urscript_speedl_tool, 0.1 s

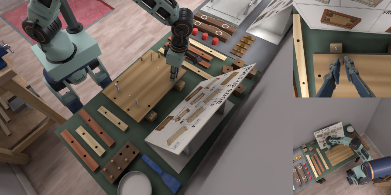R 98 611 453, 1 100 0, -43 1 -90, 15. Base. Camera 706, -4 87 49, 100 5 0

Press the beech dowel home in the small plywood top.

speedl(in_tool([-0.006, 0.004, -0.065, 0.00, 0.00, 0.00]), a=5)
rq_move(226)
set_base([0.000, 0.000, 0.00])
